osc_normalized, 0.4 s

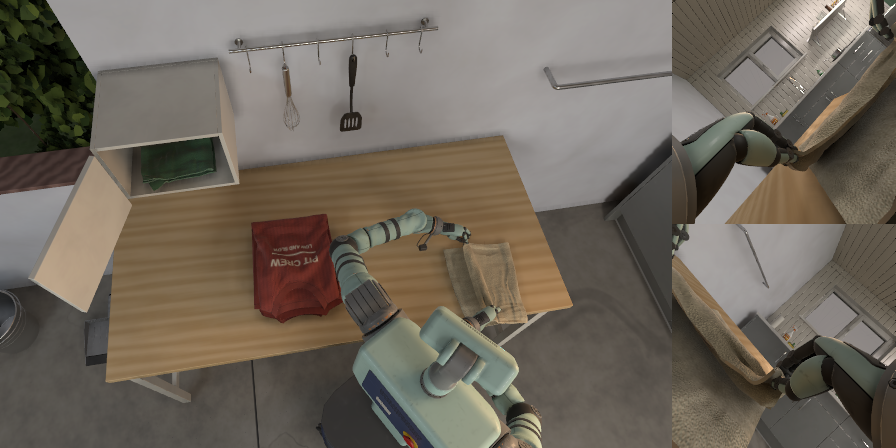R 422 36 870, 59 -13 -80, 78 -16 60, 0, tips 13 35 103, 19 45 105, 7 44 104. L 542 274 870, 43 -43 -79, -56 56 -61, 0, tips 15 -37 105, 20 -44 106, 3 -40 105. Base. Camera -251 11 2335, 29 36 -89, 78 -63 0

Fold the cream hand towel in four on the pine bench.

[-0.106, 0.059, -0.109, -0.016, -0.074, 0.000, 1.00, 0.000, 0.000, 0.000, 0.000, 0.000, 0.000, 0.000, 0.000, 0.000, -0.107, 0.059, -0.111, -0.057, -0.044, 0.000, 1.00, 0.000, 0.000, 0.000, 0.000, 0.000, 0.000, 0.000, 0.000, 0.000, 0.000, 0.000, 0.000]
